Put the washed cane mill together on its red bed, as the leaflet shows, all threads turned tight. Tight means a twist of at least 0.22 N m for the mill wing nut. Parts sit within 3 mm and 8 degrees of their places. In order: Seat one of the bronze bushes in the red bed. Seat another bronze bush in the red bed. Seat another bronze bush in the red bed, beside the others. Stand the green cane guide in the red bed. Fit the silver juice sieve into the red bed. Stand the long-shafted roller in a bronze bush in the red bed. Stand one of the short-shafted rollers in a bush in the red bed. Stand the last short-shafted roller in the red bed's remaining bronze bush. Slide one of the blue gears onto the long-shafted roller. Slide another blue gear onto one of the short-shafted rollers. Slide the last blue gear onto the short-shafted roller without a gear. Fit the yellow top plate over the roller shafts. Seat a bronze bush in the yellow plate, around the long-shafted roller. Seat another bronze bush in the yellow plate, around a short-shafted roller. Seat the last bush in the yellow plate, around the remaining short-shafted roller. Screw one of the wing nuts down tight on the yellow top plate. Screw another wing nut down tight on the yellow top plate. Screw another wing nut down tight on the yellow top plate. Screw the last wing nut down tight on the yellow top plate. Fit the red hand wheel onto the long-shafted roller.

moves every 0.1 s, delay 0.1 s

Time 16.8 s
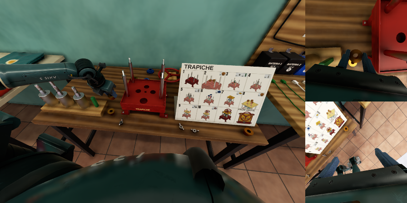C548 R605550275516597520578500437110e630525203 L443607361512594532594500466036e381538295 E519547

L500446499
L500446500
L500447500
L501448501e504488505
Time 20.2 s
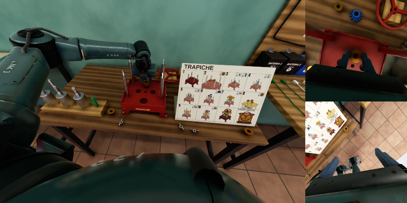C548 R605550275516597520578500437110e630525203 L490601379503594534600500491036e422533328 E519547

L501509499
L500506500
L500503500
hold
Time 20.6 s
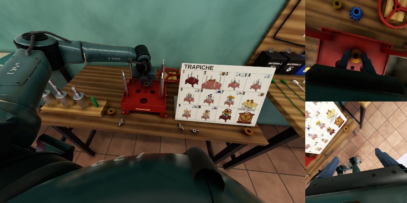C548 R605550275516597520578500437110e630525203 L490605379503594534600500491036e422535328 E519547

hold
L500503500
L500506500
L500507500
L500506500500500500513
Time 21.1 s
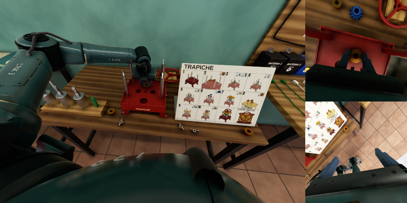C548 R605550275516597520578500437110e630525203 L490606379503594534600500491036e422536328 E519547

L500504500
hold
hold
hold
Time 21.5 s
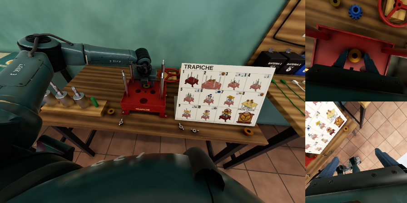C547 R605550275516597520578500437110e630525203 L490607379504594534600500491049e423537329 E519547

hold
L497494500
L497484500e498490499
L499469500e497483498
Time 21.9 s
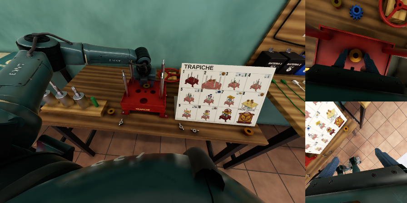C548 R605550275516597520578500437110e630525203 L490606379503594534600500491049e423536328 E519547

L500458499
L499451499
L496448498499499500500
L489449494498495499500
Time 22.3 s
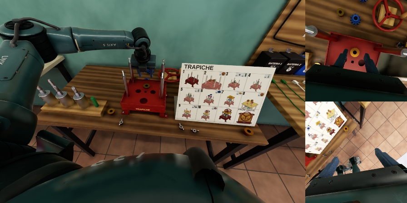C548 R605550275516597520578500437110e630525203 L489587379503594534600500491049e421528327 E519547

L481453488496492498500
L471462482494488497500
L463472478492484496512
L457483474491481496500
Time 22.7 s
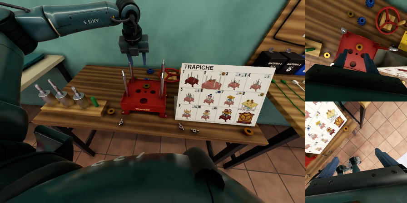C547 R605550275516597520578500437110e630525203 L480569373502596528600496505051e414521323 E519547

L454491472490480496500e465501478
L452496471489479497500e464504475
L452499471489478497500e466507474
L453506471490478498500
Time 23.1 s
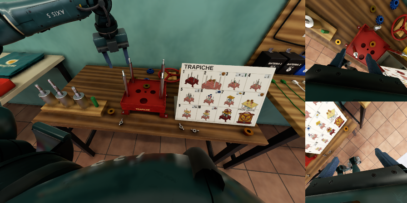C547 R605550275516597520578500437110e630525203 L460564361502599515593493535061e399522314 E519547

L455514473491480499500
L463528478492484500500
L472541483493487501500
L483549490496492501500
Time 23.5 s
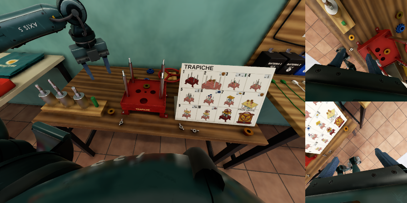C547 R605550275516597520578500437110e630525203 L443573350501600503580498560061e386528302 E519547

L492552496498496500500
L497554499
L500554500
L500552500
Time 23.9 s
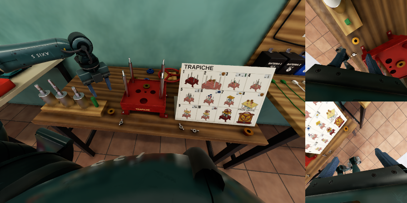C548 R605550275516597520578500437110e630525203 L439595348500600500577500564061e383535299 E519547

L500548501e505505505
L500539501
L501529500
L500519499
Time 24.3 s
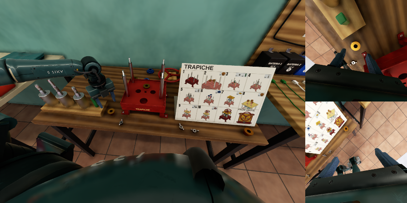C548 R605550275516597520578500437110e630525203 L439614348500600500577500564061e384537301 E519547

L500510501
L500504501
L500502500
hold
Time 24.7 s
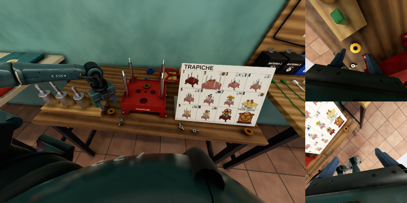C548 R605550275516597520578500437110e630525203 L439619348500600500577500564061e385539302 E519547

hold
hold
L500506500
L499513500
L498520499
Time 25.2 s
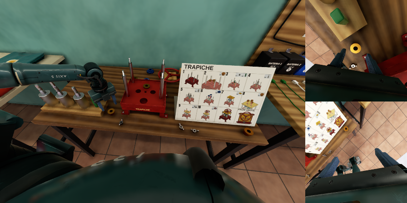C547 R605550275516597520578500437110e630525203 L439620348500600500577500564061e385539302 E519547

L499522500
L499519500
L500514500
L500509500
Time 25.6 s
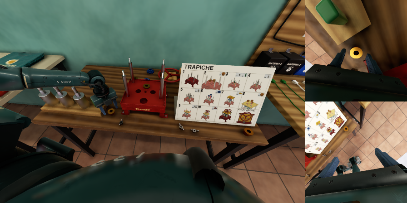C548 R605550275516597520578500437110e630525203 L439628348500600500577500564061e387541304 E520547

L500506500
hold
L500501500
L500500500500500500464
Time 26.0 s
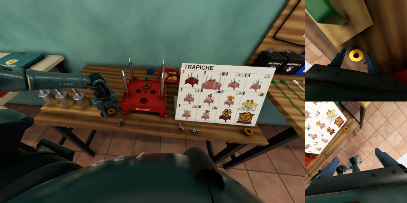C548 R605550275516597520578500437110e630525203 L439631348500600500577500564061e387542305 E519547

hold
hold
hold
hold
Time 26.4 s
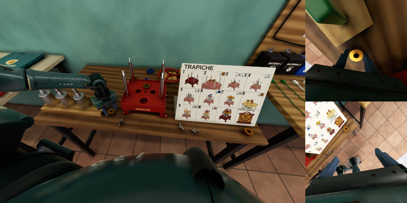C548 R605550275516597520578500437110e630525203 L439631348500600500577500564040e387542305 E519547

hold
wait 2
L500491500
L500481500
L500469500
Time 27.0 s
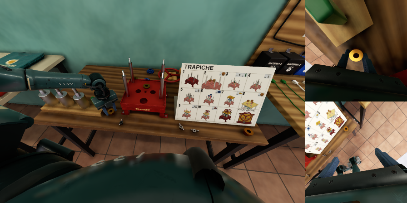C548 R605550275516597520578500437110e630525203 L439630348500600500577500564039e387541304 E519547

L500459500
L500452499
L500449500e494489491
L499448500e497488493
